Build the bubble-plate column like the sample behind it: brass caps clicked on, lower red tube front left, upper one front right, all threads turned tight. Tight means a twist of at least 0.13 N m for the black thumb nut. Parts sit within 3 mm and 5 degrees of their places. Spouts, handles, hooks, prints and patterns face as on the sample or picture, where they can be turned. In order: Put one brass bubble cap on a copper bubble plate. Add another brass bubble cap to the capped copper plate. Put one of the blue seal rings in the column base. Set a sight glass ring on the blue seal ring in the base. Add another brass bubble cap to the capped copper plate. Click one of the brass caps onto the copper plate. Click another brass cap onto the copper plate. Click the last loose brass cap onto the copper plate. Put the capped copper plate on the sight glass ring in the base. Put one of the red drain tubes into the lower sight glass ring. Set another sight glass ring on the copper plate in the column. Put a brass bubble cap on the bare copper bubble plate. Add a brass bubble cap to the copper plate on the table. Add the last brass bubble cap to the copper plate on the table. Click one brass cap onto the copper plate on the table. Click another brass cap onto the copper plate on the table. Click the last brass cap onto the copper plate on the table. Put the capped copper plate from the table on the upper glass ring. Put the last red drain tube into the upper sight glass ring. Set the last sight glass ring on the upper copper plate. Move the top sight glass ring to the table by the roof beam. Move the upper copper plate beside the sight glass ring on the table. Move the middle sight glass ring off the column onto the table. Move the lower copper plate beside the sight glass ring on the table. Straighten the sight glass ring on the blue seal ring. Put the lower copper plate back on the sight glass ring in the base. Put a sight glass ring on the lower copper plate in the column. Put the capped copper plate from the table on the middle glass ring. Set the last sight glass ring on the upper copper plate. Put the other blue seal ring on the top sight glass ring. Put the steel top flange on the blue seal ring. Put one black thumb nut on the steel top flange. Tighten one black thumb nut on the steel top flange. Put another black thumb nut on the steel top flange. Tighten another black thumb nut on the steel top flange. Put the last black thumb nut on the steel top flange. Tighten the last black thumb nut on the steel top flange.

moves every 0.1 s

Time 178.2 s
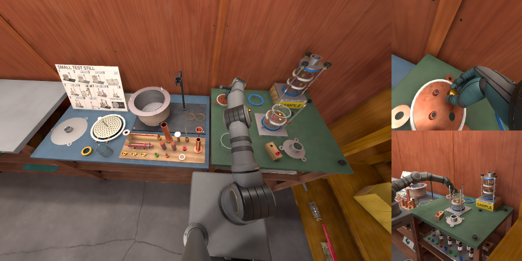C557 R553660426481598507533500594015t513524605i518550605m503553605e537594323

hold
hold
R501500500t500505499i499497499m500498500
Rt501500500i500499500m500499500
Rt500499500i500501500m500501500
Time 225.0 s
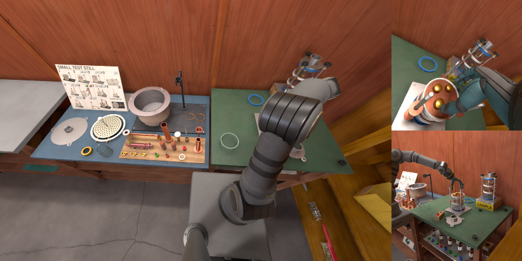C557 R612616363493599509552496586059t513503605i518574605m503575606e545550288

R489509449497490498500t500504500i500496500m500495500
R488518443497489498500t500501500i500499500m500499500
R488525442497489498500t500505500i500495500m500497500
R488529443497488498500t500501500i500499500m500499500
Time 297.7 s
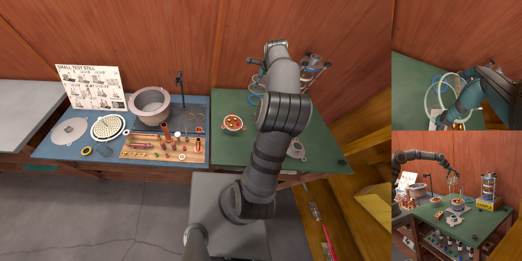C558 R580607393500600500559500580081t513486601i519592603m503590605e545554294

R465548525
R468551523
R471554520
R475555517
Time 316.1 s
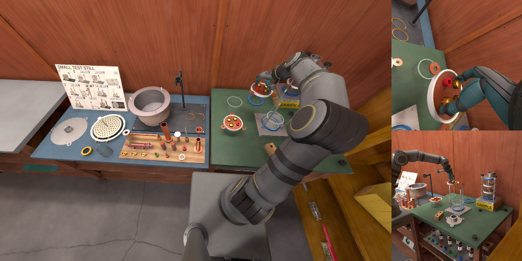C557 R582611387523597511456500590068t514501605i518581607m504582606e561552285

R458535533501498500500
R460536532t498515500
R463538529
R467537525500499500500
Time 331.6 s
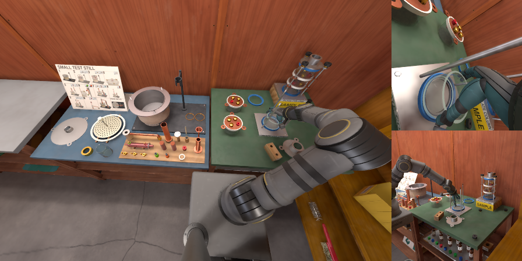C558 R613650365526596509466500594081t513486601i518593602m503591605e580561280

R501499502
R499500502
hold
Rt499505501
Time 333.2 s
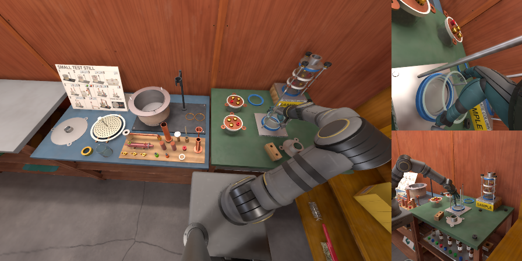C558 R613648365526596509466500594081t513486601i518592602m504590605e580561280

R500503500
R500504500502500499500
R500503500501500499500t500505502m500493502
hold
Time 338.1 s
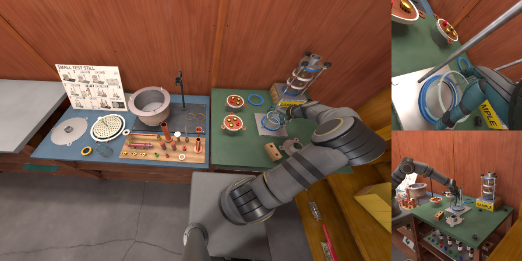C558 R614650365508600503473500596081t513479597i518598600m503598601e582564283

Rt500502501i500492504m500494503
Rt500503502m500495503
Rt500504502i500501499m500495502
Rt500501501m500495502
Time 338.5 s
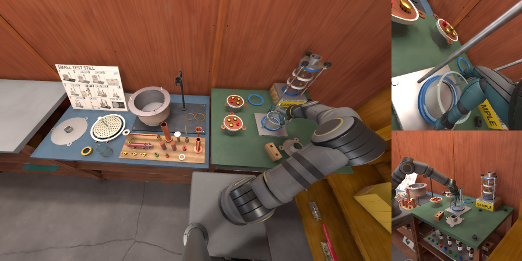C558 R614650366508600503473500596081t512481599i518593602m503592604e582564283

Rt500498499m500495501
Rt501500500m500501500
Rt500507503i499497502m500499500
Rt500511504i499494503m500498500
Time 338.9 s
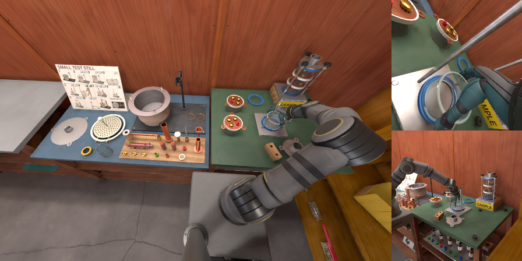C558 R614650365508600503473500596081t513482599i518594601m503590605e582564283

Rt500513504i499492503m500496501
Rt500510503i500493502m500495501
Rt500510503i500491503m500492502
hold
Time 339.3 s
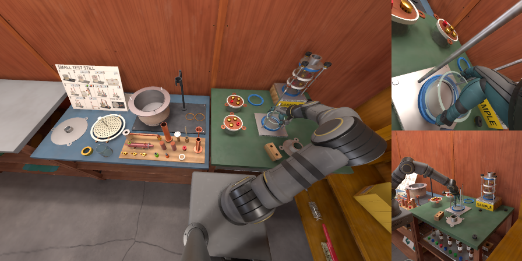C558 R614650365508600503473500596081t513486601i518592602m503591605e582564283

hold
hold
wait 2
R500498501
R500495501
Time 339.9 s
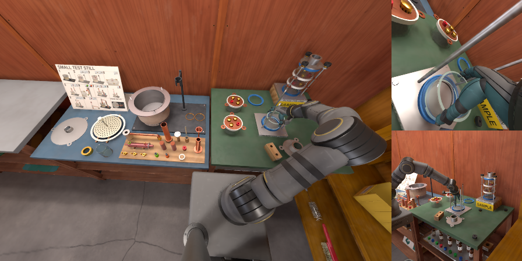C558 R614649365508600502473500596081t513486602i518592602m503591605e582564283

R500495501t499508502m501491501
hold
hold
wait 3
Rt497507502
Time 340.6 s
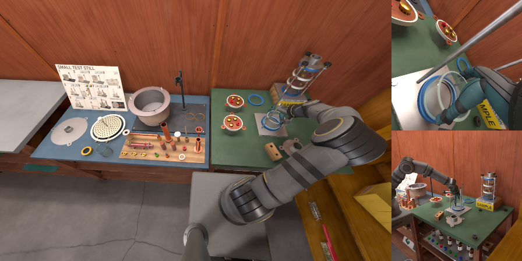C558 R614648366508600503473500596081t513486602i518592602m503591605e581564283

hold
hold
R499500500500500501500
R499501499501500503500
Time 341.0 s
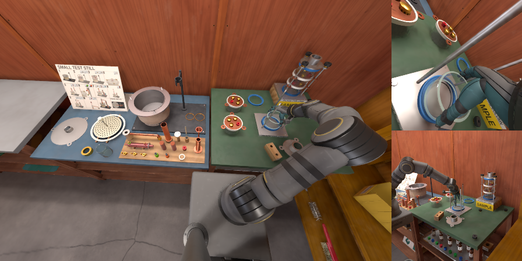C558 R614648366508600503473500596081t512485601i518592603m503591605e581564283

hold
Rt500509502
hold
hold
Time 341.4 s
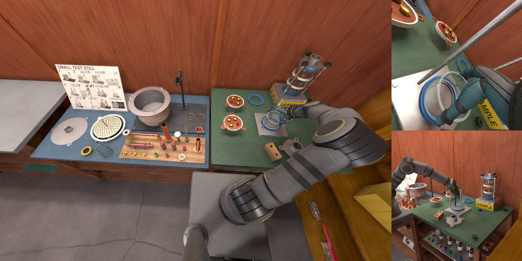C558 R613649365505600504473498596081t513486602i518592603m503591605e582564283

Rt499503501i500496502m500496501
Rt499499500i500499500m500499500
Rt499498499i500500499m500501499
Rt499499499i500501499m500502499
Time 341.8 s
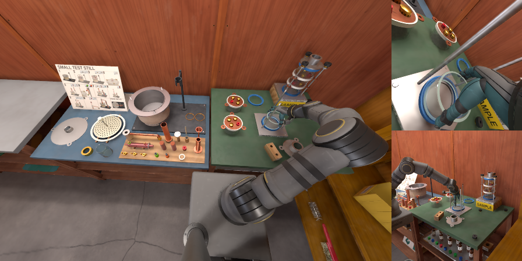C558 R613649365505600504473498596081t513484601i518593602m503591605e582564283

Rt500499499i500502499m500502499
Rt500497498i500503498m500503498
Rt500493496i500508495m500509494
Rm500509493
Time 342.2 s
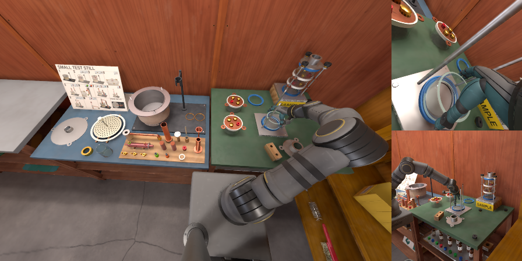C558 R613649365506600504473498596081t512481599i519595601m503594603e582564283

Rt498496497i499505497m500507495
Rt500499499
Rt501500499
hold
R500497500
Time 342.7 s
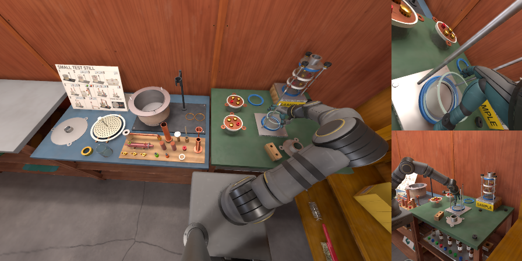C558 R613649365506600504473498596081t513477596i518601597m503603597e582564283

R500492500
R500487500
R499483500
R499483501
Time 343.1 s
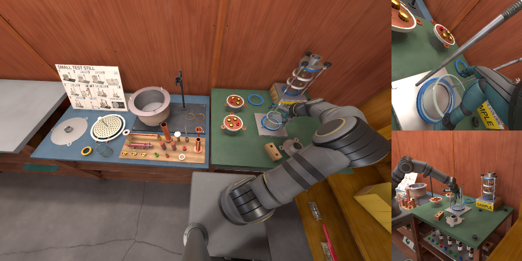C558 R613644365506600504473498596081t512477596i518601597m503603597e581563282

R500486501
R500491501
hold
hold
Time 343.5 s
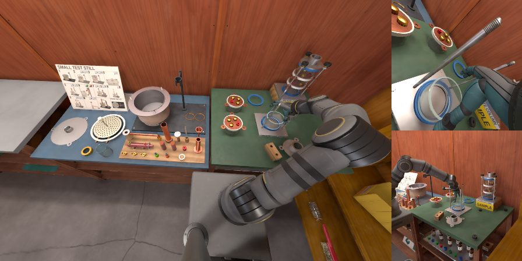C558 R613641365506600504473498596081t512477596i518601597m503603597e580561282

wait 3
R500500500
hold
hold
R501506500499500499500t500497498i500503497m500502498
R501511500499499498500
R501516500i500503498
R500516500
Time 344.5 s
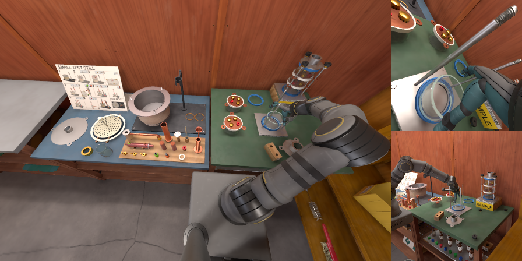C558 R614644365507600503472499596081t512474594i518604594m503604596e580562282

R500515500
R500512500
R500508500
hold
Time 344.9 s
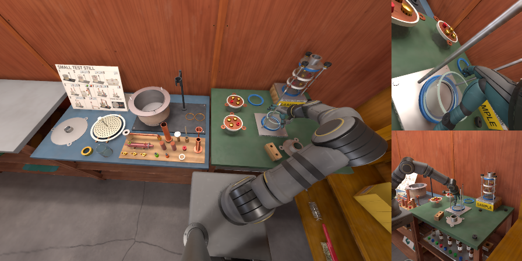C558 R614649365507600503472499596081t512474593i518605594m503605596e582564283

hold
hold
Rt500502502i500496503m500498502
Rt500504503i500494504m500496503
Rt500504503i500494504m500495503
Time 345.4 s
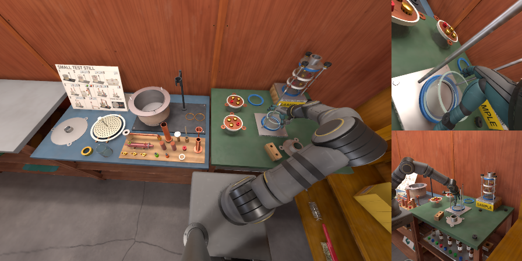C558 R614649365507600503472499596081t512475595i518602596m503603597e582564283

Rt501504503i500494504m500495504
Ri500495503m500495503
Rt500502501i500495503m500496503
Rt500502501i500495503m500495503
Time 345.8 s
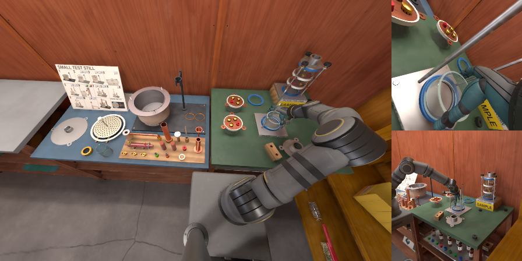C558 R614649365507600503472499596081t513479598i518595601m503597601e582564283

Rt500504502i500496503m500495503
Rt500504502i500495503m500495503
Rt500504502i500499500m500495502
Rt500504502m500495501
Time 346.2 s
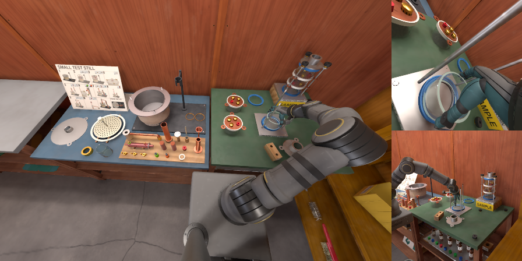C558 R614649365507600503472499596081t513483600i518594602m503592604e582564283

R500501500t500499499i500500499m500495501
Rt500501500i500495502m501500500
Rt500506502i500492503m500499500
Rt500508503
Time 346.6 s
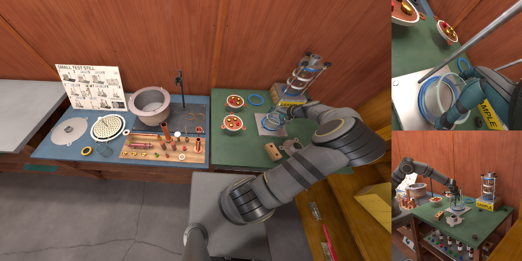C558 R614649365507600503472499596081t513483599i518591603m504590605e582564283

Rt500508503m500498500
Rt500508502i500493502
Rt499508502i500492503m500497501
Rt499509502i500491503m500496501
Rt499509503i500489504
hold
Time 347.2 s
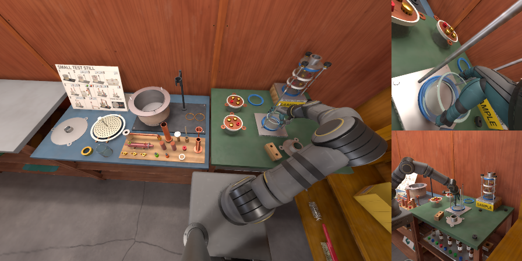C558 R614649365507600503472500596081t513485601i518592603m503590605e582564283

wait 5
R500501501500500500500
hold
hold
hold
hold
R499499501
R499497501
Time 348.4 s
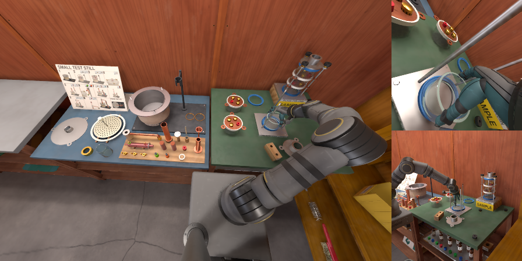C558 R614649365508600502472500596081t513485601i518592603m503590605e582564283

Ri498490503m501494501
R500497501
hold
hold
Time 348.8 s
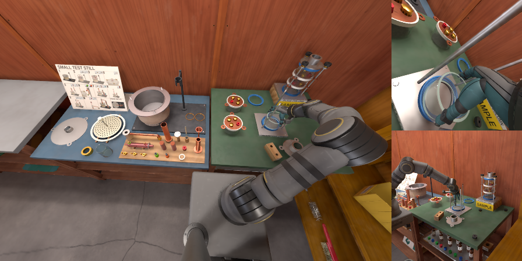C558 R614648365507600502472500596081t513486602i518592603m504591605e582564283

hold
hold
hold
R499499500501500501500
R499498500502500501500
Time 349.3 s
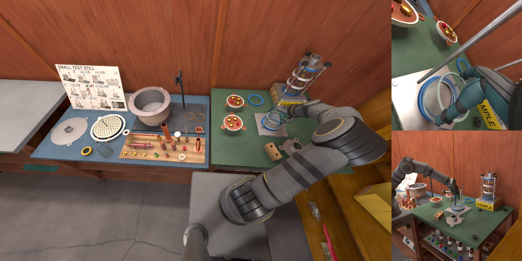C558 R614648365507600503472500596081t513486602i517592603m504591605e582564283

R499499500504500502500
R500499500505500503500t498507501i499489504m501493501
hold
hold
